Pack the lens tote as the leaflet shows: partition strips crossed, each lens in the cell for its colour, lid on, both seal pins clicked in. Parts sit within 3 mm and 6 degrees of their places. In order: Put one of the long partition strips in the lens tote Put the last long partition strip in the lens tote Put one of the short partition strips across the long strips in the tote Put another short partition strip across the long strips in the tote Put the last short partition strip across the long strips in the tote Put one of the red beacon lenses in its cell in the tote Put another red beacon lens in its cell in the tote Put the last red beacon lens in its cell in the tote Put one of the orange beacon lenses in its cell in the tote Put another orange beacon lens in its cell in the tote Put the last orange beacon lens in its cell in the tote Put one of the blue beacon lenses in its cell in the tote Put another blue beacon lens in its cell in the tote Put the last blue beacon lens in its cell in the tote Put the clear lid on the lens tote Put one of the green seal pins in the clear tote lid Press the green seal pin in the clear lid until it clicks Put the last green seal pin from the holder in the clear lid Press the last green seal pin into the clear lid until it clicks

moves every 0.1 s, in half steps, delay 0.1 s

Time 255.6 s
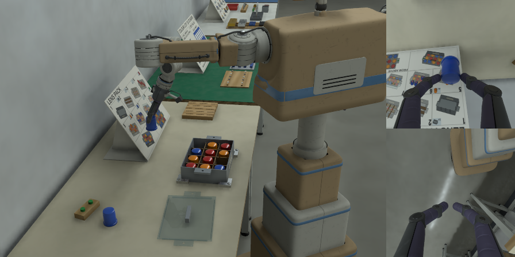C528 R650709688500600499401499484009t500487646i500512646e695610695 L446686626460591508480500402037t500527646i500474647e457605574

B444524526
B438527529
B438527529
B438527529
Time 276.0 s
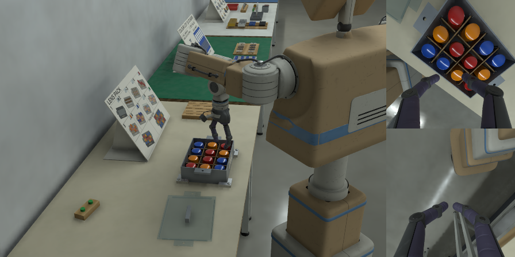C528 R635709639500600499405500467009t500487646i500512646e678610654 L514703610500600500445500583044t500531646i500470647e489608570

hold
hold
hold
L504508471t500495500i500505500e490502493
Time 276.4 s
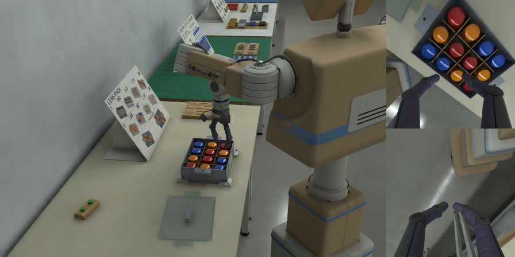C528 R635709639500600499405500467009t500487646i500512646e678610654 L514703610500600500445500583044t500531646i500470647e489607570

L510518446e480508483
L510524433t500495500i500505500e475514478
L510524438t500495500i500505500
L508520450t500495500i500505500
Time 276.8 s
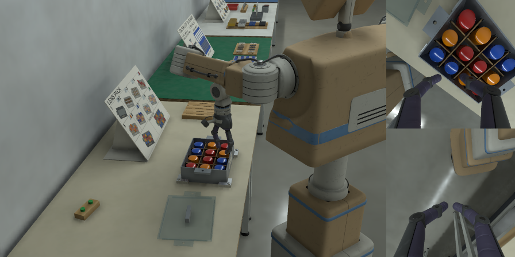C528 R635709639500600499405500467009t500487646i500512646e678610654 L515707601499600500445500583034t500525646i500475647e485610566

L507512465t500495500i500505500
L505504482t500495500i500505500
Lt500495500i500505500
L499498497t500495500i500505500
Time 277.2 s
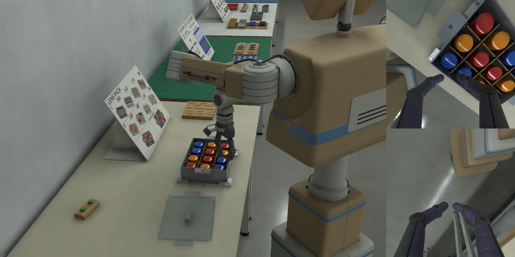C528 R635709639500600499405500467009t500487646i500512646e678610654 L517710595500600500445500583022t500519646i500481647e483611564

Lt500495500i500505500
Lt500495500i500505500
Lt500495500i500505500
Lt500495500i500505500
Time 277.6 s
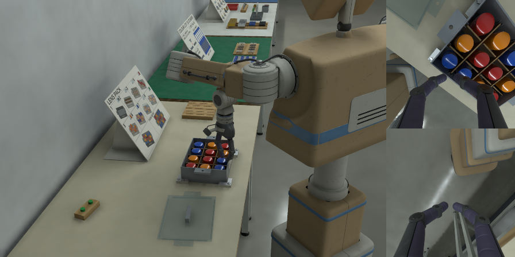C528 R635709639500600499405500467009t500487646i500512646e678610654 L516710595500600500445500583011t500513646i500486647e483611564

Lt500495500i500505500
Lt500495500i500505500
Lt500495500i500505500
Lt500499499i500502499
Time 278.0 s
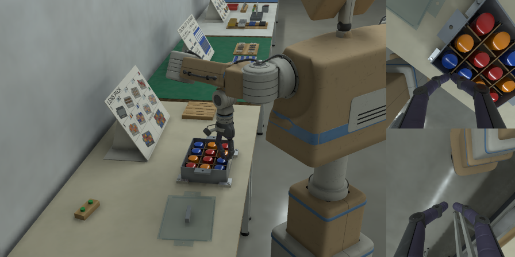C528 R635709639500600499405500467009t500487646i500512646e678610654 L516710595500600500445500583000t500507646i500492647e483611564

Lt500491496i500514494
L487504491t500481490i500527484
L472514485t500473483i500538473
L468520483t500474483i500538473
L479520489
